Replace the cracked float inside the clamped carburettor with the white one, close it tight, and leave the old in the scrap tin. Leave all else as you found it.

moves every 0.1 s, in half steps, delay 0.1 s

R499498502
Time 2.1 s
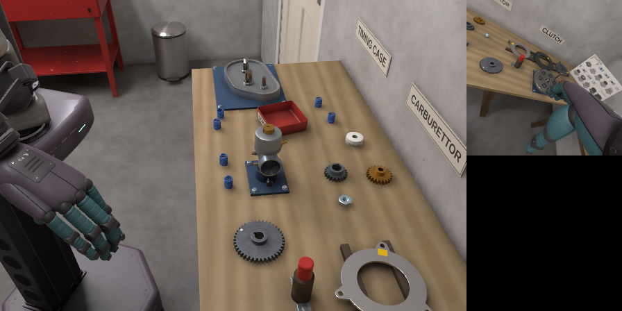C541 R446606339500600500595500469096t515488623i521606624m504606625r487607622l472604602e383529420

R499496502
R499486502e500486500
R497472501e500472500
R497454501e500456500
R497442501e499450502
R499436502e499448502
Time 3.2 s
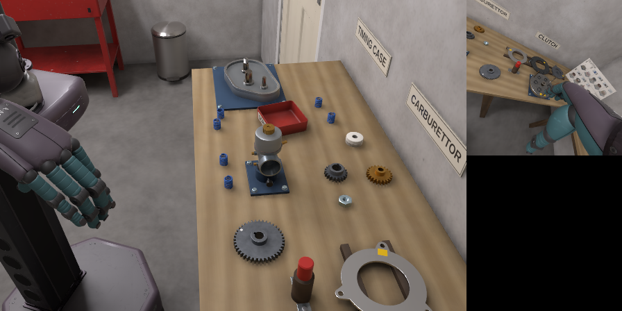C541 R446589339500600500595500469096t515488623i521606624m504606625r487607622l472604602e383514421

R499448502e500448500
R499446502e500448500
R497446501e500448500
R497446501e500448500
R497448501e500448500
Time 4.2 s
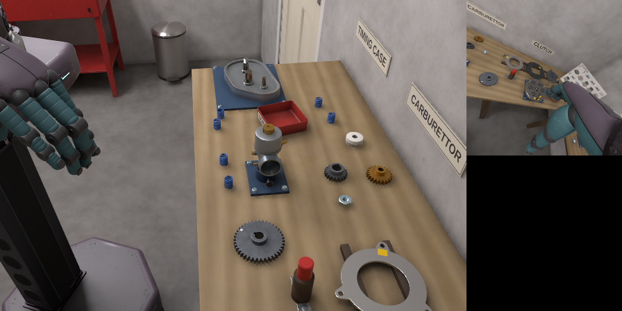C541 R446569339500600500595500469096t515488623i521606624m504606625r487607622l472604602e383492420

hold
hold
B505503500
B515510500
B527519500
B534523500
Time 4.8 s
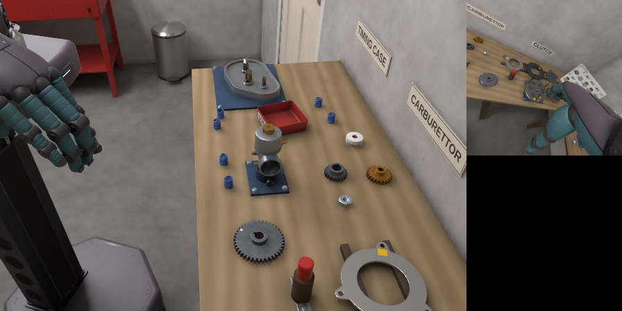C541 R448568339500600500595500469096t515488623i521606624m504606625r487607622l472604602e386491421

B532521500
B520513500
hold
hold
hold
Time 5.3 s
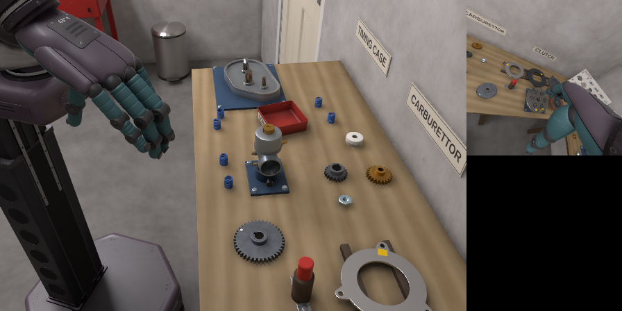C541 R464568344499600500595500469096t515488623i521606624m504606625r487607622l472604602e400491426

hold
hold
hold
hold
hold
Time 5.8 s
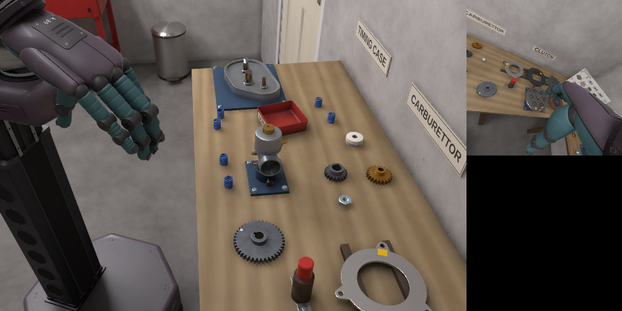C541 R463568344500600500595500469096t515488623i521606624m504606625r487607622l472604602e400491425

hold
Rr500499500
Ri501500500m501500500r500482501l500495503
Ri502500500r501452490l503467506
Rm502500500r502437461l507440489
Ri502500500r502455449l507442460
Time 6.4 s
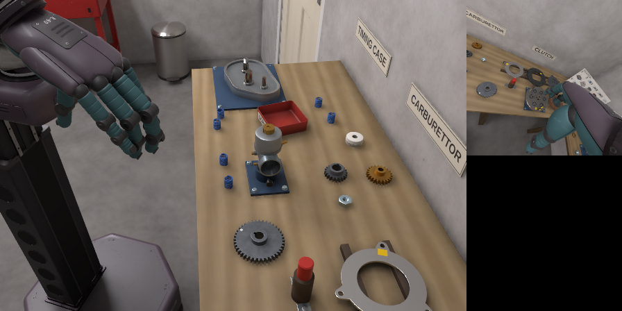C541 R463568344500600500595500469096t515488623i522605624m505606625r488586622l472595607e400491425

Rr501481461l502469454
Rr501498480l501494469
Rl501501491
R499500502t500504501i500494501m500495500r500500495l501500496
R504506512t500512501i500485501m500488500r500500497
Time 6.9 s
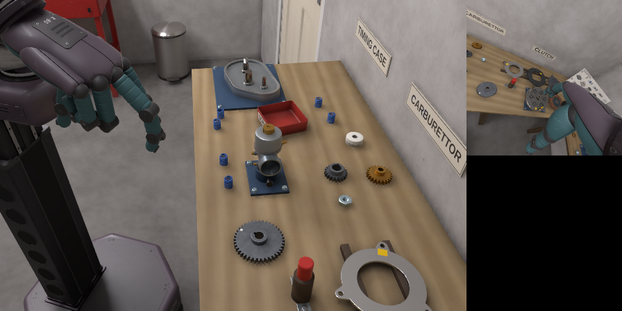C541 R463568344500600500595500469096t515488623i524605624m506606625r490540568l479539562e400491425

R512512525500502500500t500511501i500486501m500488500
R526524548500504500500t500513500i500489500m500488500
R539536568498506499500t500512500i500489500m500488500
R547548588500506500500t500513500i500489500m500488500
R555554598500506500500t500513500i500489500m500488500
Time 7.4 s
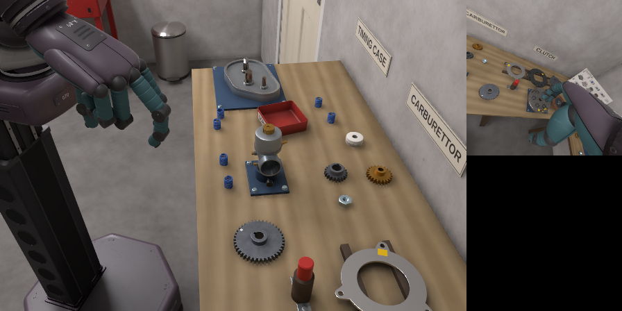C541 R467572350500600500595500467069t515504624i524587626m506590625r490540566l479539560e400491428

R556556601500508500500t500512500i500490500m500488500
R558556602500508500500t500509500i500495500m500495500
R556556604500508500500t500502500i500496500m500495500
R556556604500508500500t500502500
R558556602498508499500t500505499i500495499m500495499l500501499
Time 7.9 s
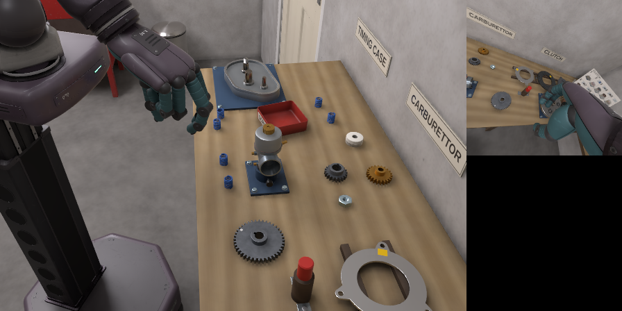C541 R480584371500600500593501462040t515520624i524574626m506576625r490540566l479539560e400490434

R558556602499508497500t500502500i500500499m500499500
R558556602501508498500i500501500
R558556602501508498500
R558556602500508500500t500499500l500500501
R558556602500508500500e570512539
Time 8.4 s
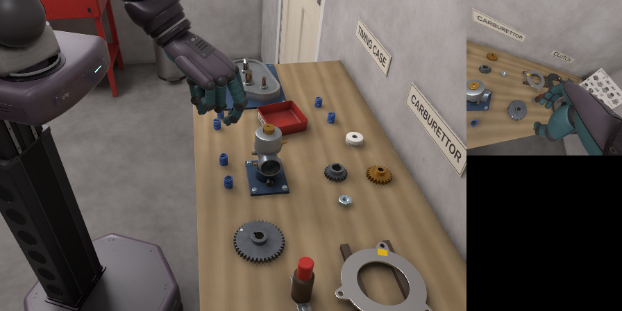C541 R492597393500600500590500457036t515521624i524573625m506573625r490540566l479540559e406490437

R558556602500508500500e576518552
R558556602501508498500e579524569
R556554601501508498500e581530589
R556554601501508498500e578538604
R552552596498506499500e569542603
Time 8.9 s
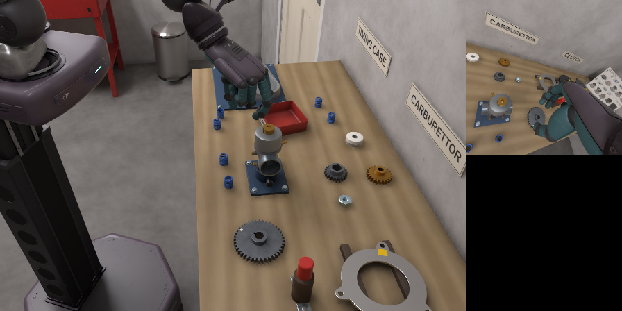C541 R505609415500600500587501451037t515521624i524573625m506573625r490540566l478540560e423494448

R547548586498506499500e559544593
R532542561e545540570
R517538533501504498500
R506526513
R501514503
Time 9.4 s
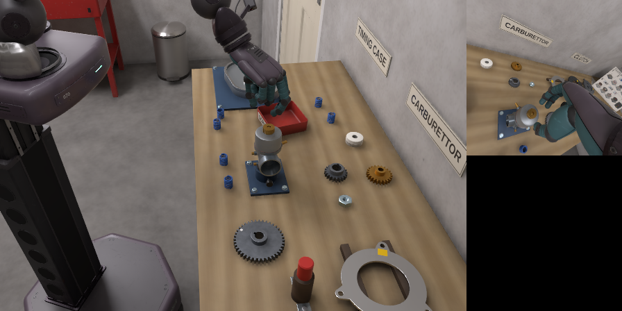C541 R515621431500600500585500448037t515521624i524573625m506573625r490540566l478540560e436503467

hold
hold
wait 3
R495498497
R493496496
hold
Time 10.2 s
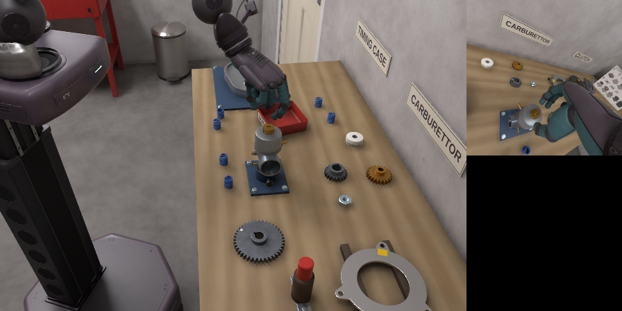C541 R515622431500600500585500447037t515521624i524573625m506573625r490540566l478540560e436504467

hold
hold
R502510497
R507522493
R511536490
R511544490t500505500i500495500m500495500
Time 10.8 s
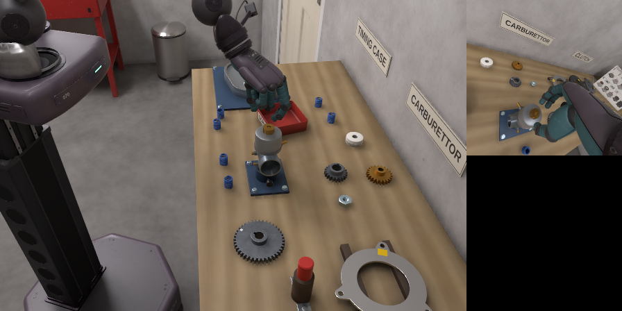C541 R515623431500600500585500447037t515521624i524573625m506573625r490540566l478540560e438505467

R507544493
R501536496i500494500m500495500
R499522497t500504500i500494500m500495500
Rt500504500i500494500m500495500
Ri500494500m500495500
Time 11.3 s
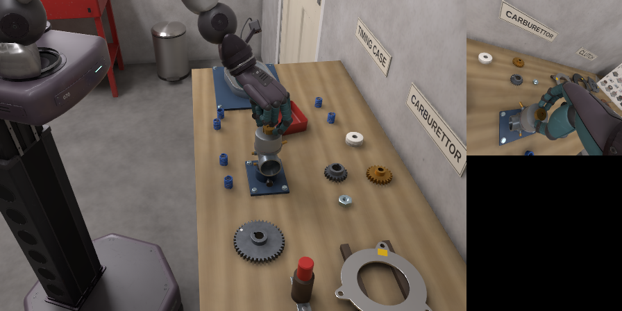C541 R517632430500600500585500447024t515527624i524565626m506566625r490540566l478540560e445510468

Rt500499500i500494500m500495500
Rt500501500i500499500m500499500
Rt500507499i499497499m500498499l501500499
R496500499500486500500t501514497i499495498m500496498r500500497l501500498
R496500499500460500500t502520494i498491497m500492496l501500497
R497498498500442500500t502520494i498490497m500491496r500500497
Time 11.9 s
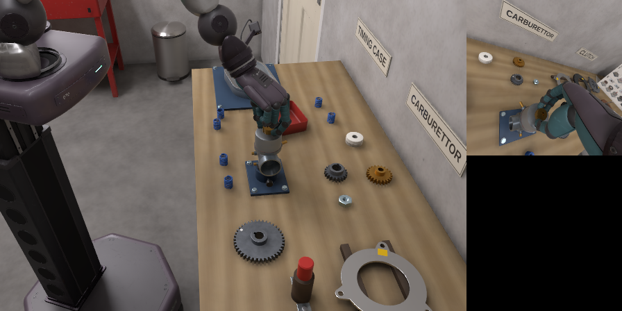C541 R517632430500600500586500449019t515528624i524562626m506563626r490540565l479540559e445510467

R498498499500438500500t502520494i498488496m500489496r500500497l501500497e494476370
R498498499500442500500m500490496r500500497
R497498501500446500500l500500498e489492381
R497498501501448498500t500520493i498489496r500500497l500500498e485500376
R497498501503448499500e481508368
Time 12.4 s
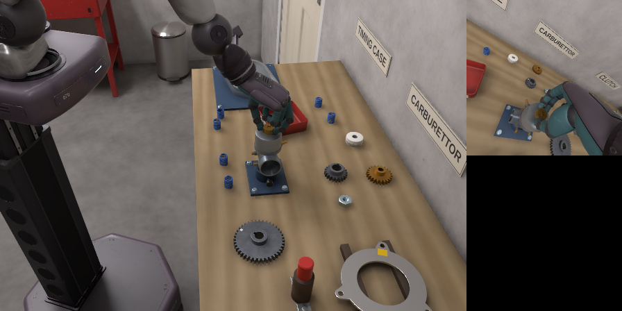C541 R517632430499600499600501492017t516529624i524561626m506562625r490540560l479540555e443506437

R497498501503452499500r500501497l500501498
R499496497501458498500
R499496497499462497500
R498498499498464499500r500501499l500501498e506506494
R498498499500466500500
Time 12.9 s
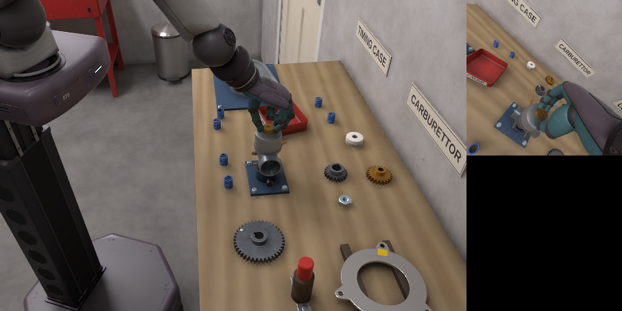C541 R517632430500600500598500522017t516529624i524561625m506562625r490540557l478541553e440508420

R498498499500466500500
R498498499500466500500i498490497r499502499
R498498499500466500500
R498498499500462500500
R498498499500430500500
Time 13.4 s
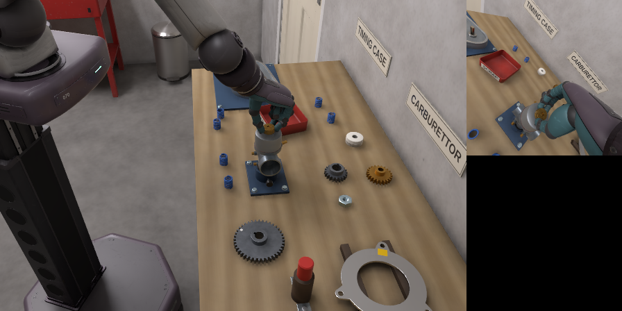C541 R517632430500600500589500545017t516529624i524561626m506562625r490542556l478542551e443509421

R500498500500394500500
R498498499500366500500
R498498499500354500500
R497498498500350500500m499492497e577578517
R498498496500348500500e588584562
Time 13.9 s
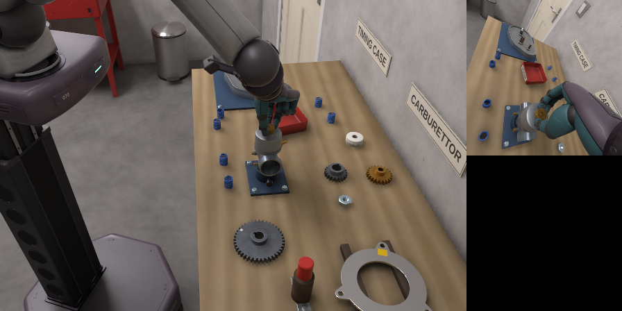C541 R517632430500600500534500594017t516528624i524561626m506561625r490543556l478542551e452518419

R499498497500348500500e591588605
R498500499500348500500e583588633
R499498502500348500500e565584642
R499498502498348499500t499519494i498488496e547578655
R499500502500348500500e524570664
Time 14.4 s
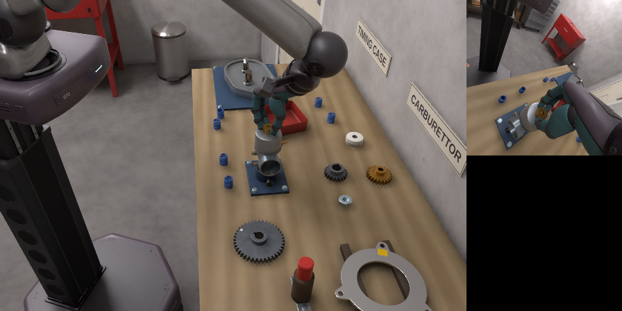C541 R517632429500600500431500572017t516530624i524562626m505562625r490543556l478542551e469535439

R499500502499348502500e503566679
R499500502499348502500e480562688
R498500503500348500500e456560696
R498500503500348500500e433562695
R498500503498348499500e415566686
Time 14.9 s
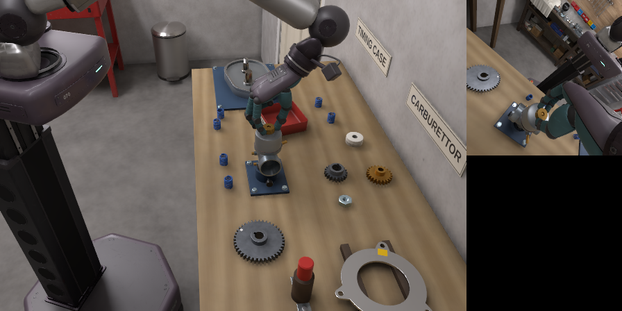C541 R517632429500600501409501460017t515529624i523561626m505562625r490543556l478542551e466550484

R498498503498346499500e403558663
R499498502498346499500e401520626
R499498502498346499500
R499498502497350498500
R496498502497368498500
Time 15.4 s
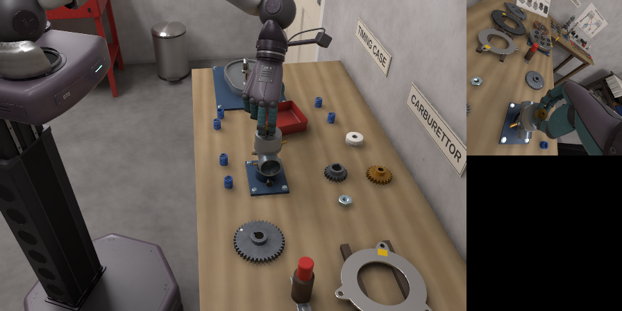C541 R517632429500600502497502400017t515529624i523561626m505562625r490543556l478542551e447549507

R496498502497396498500t499516495i499492497m500493497
R496498502497456498500t500506499i500497499m500497499
R496498499498518499500t500499500i500501500m500501500
R497496501500578500500t500497500i500503500m500503500
R497496501500618500500t500496500i499505500m500505500
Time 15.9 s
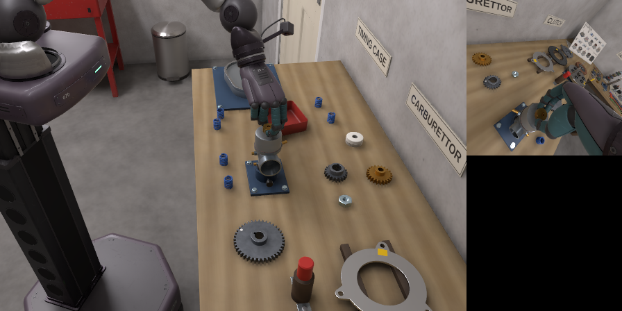C541 R517632429500600500537500407020t515527624i524562626m505563625r490543556l478542551e445543507

R497494501500640500500t500493500i499510500m500508500r500498503l500499501
R496494499498648499500t500496500m501508500r500498506l501498505
R497494498500650500500t500499500i500504500m501504500r500499504l500499504
R497496498500650500500r500500503l500499503
R497496498502650501500m500499500r500500502l501498503
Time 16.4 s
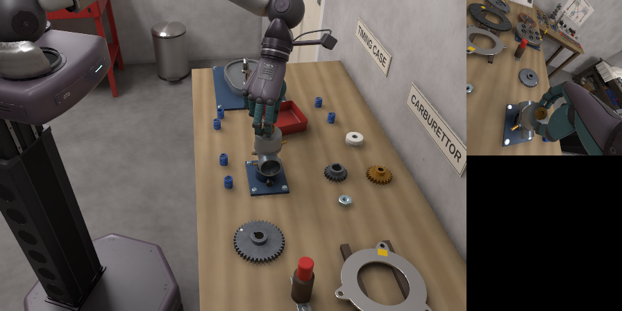C541 R517631430501600500439500420035t515522624i523572626m506572625r490541561l478540555e460562498

R497498498502650501500m500499500
R495498497503650502500r500500502l501499503e564468358
R495496497503650499500r500500502e548436357
R498492496504650498500r500500502e528410358
R498492499504650498500r500500502l500501501e510412378
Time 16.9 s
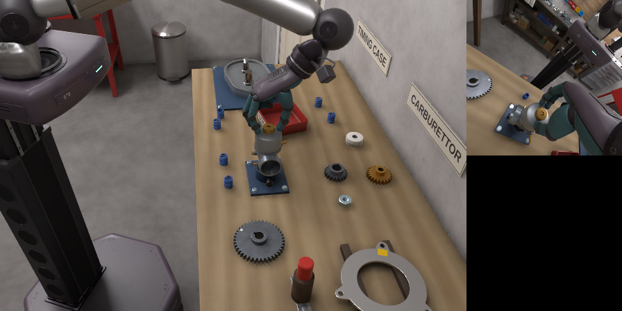C541 R517632429500600499400500508033t515523624i523571626m506571625r490541564l479538558e472559476

R499492502504650498500e497424412
R501494503503650499500l500501501e489436447
R501494503503652499500
R500496500502652497500
R498496499502652497500
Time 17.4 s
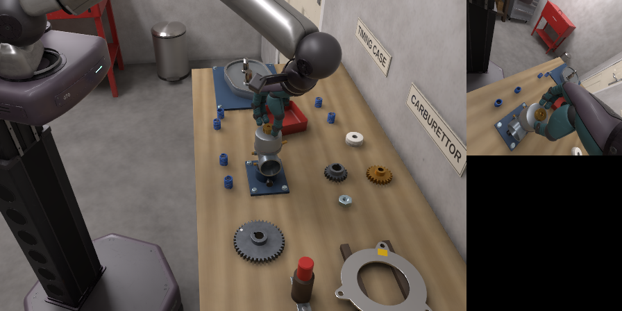C541 R517631430499600499463501593033t515523624i523571626m506571625r490541566l478539559e472544459

R498496499501650498500
R498496499501650498500
R497496498500650500500e445446574
R495498497498650499500
R495498497498650499500
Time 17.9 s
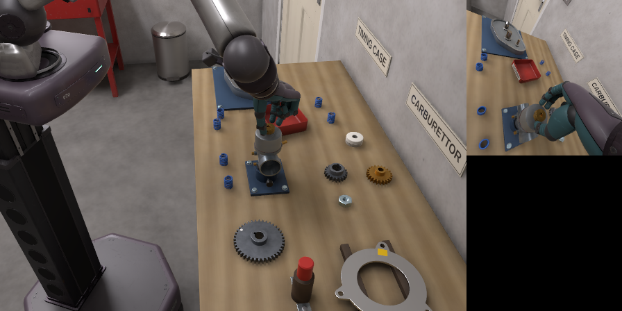C541 R518631430499600500568500574033t515523624i523571626m506571625r490541566l478539560e463530468

R495498497498646499500e428474599
R495500497498640499500t500502500i500497500m500497500
R497500498498620499500t500505500i500494500m500495500
R497500498498594499500m500495500e459482538
R498498499498570499500t500504500i500494500m500495500
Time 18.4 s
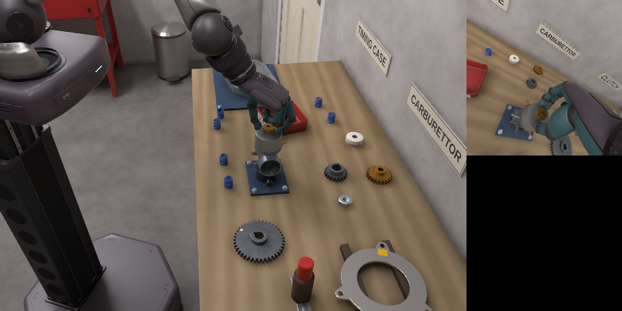C541 R517632430499600501597501477029t515525624i523569626m506569625r490541566l478539560e449523486

R500498500497544498500t500504500i500494500m500495500
Rt500504500i500499500m500494500
Rt500502499i500498499m500498499
Rt501510497i499495498m500496497r500500499l501500498
Rt502515496i499492498m500494497r500500497
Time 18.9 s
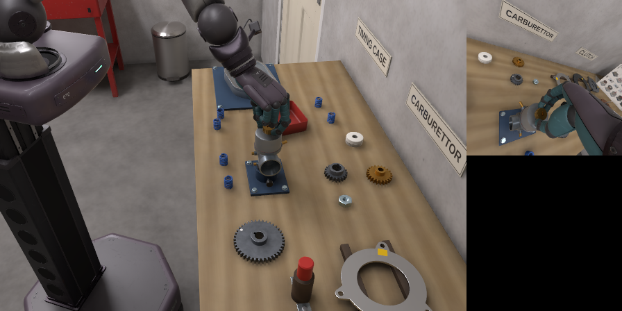C541 R517632430500600500585500447021t515528625i523564626m506564626r490541566l478539560e445522488

Rt502514496m500494497l501500497
R497498498502492501500r500500497
R497498498502474501500r500500497l501500497e508508498
R498498499500456500500t502512497
R498498499500430500500r500500497l500500498
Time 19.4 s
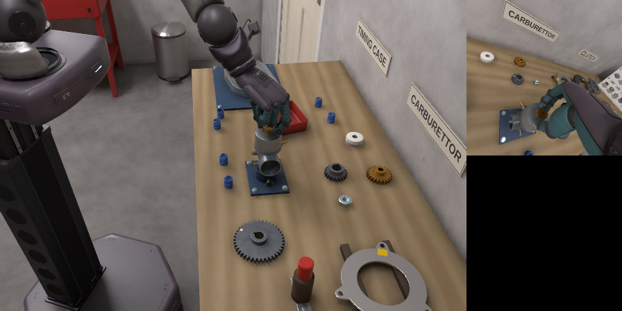C541 R517632430499600500587501451018t515530624i524563626m506563625r490541562l479539556e446522488

R498498499501404498500m500494498l500500498
R498498499501380498500r500501497l500500498
R498498499499364497500l500501498e566524417
R498498499501356498500t501514496r500501498
R498498499501352498500t501515496r500501498l500501499
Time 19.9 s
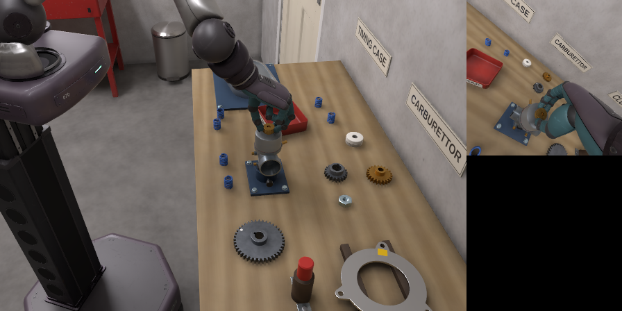C541 R517632430499600499598501521018t516529624i523562626m506562625r490541558l479540553e455525479

R497498501503350499500l500501499e563550415
R497498498503348499500r500501499
R496498499502348501500
R497498498502350501500
R498498499499350502500
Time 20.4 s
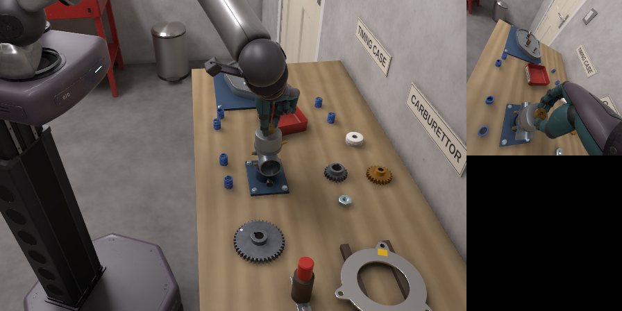C541 R517632430501600500525500597018t517529624i524562626m506562625r490542556l478541551e467535462

R498498499499350502500
R498498499499350502500
R497500501499350502500t499514495i499492497r499501499l500501500
R497500501499350502500
R498500499500350500500e491534580
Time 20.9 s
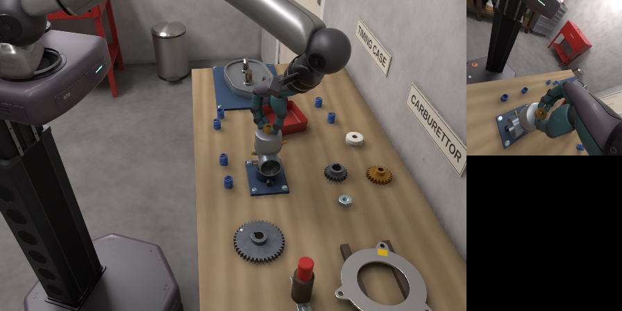C541 R517632430501600500424500565018t517529624i524563626m506563625r490543556l478541551e473547460

R498498499499350502500
R500498500497348501500e460508620
R499500502497348501500e441520645
R499500502498348499500e423544665
R499498502498348499500e408552662
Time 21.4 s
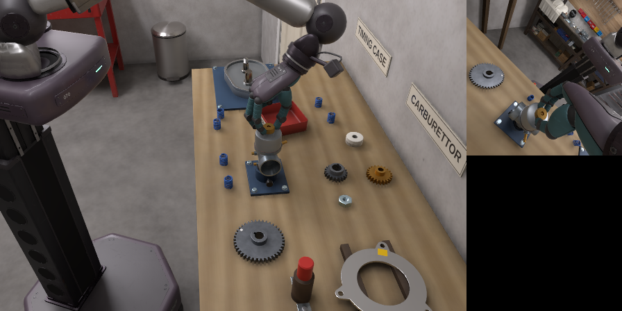C541 R517632430500600501408501461018t516529624i524562625m506563625r489543556l478542551e467551481

R500496500497346498500e401524636
R500496500497346498500
R500496500497348498500
R499498502497356498500
R497498501495378497500e458386477
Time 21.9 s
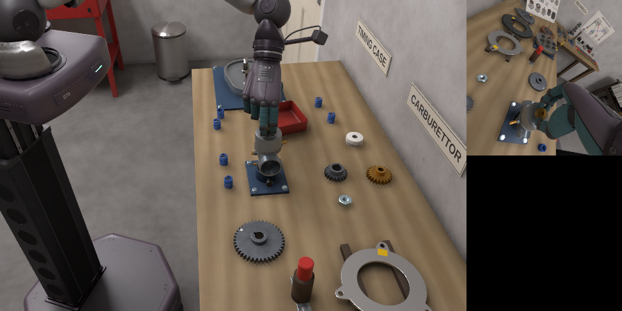C541 R517632430499600502505502400018t515530624i524562625m506563625r489543556l478542551e447546507

R497498501496418495500t500508498i499496499m500497499e478418471
R497496501498480496500t500501500i500499500m500499500
R498496499498544499500t500498500i500502500m500502500
R500496500500596500500t500497500i500504500m500504500
R500494500500628500500t500495500i500507500m500507500r500499501l500499501
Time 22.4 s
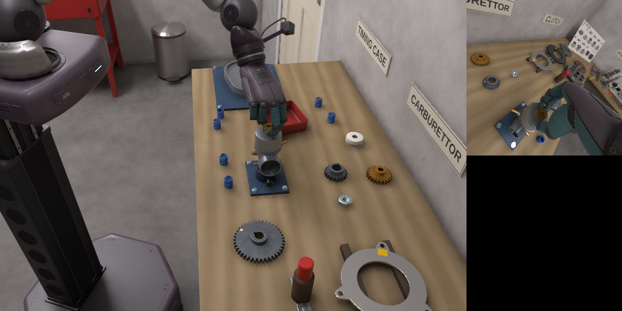C541 R517631429500600501538501408021t515528624i524563625m507564625r489543556l478542551e444540506

R498494499498644499500t500495500i500507500m500506500r500499502l500500503
R495494497497650501500t500497500i500504500m500505500r500498506l500499504
R495496497499650502500m500501500r500499504l501498506
R495496497501650503500r500499507
R495496497502650501500l501500502
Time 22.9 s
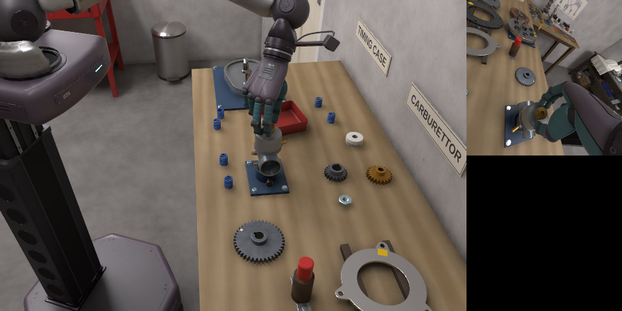C541 R517631430501600500433500426033t515523624i524571625m507572625r490541561l478540556e462564497

R495496497502650501500r500499503l501500502e576484361
R498496496502650501500r500500502e560452353
R498494496503650499500e541420353
R498492496503650499500l500499501e521410366
R498492499503652499500t500500501e506422396
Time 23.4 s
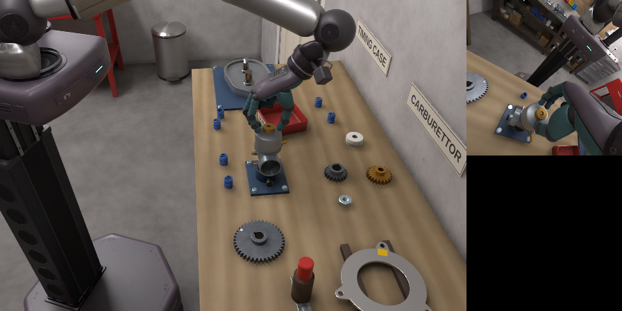C541 R517632429500600499401500517033t515523624i524571625m507571625r490540566l479540559e473558473

R499494502503652499500e493434433
R499496502501652498500
R500496500502652497500
R498496499502650497500
R499496497501650498500
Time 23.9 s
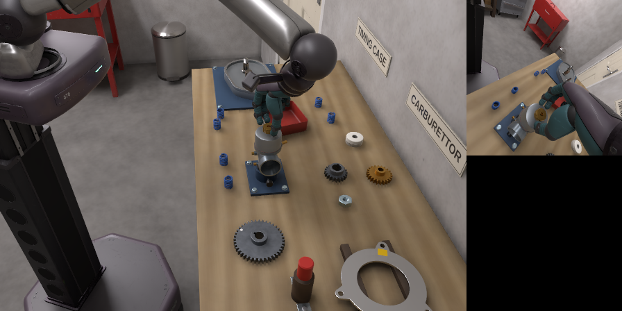C541 R517631430499600499472501596033t515523625i524571625m507571625r490541566l478539560e471543460

R498496499501650498500
R497496498500650500500e447442566
R497496498500650500500
R497498498498650499500
R497498498498648499500e430470600
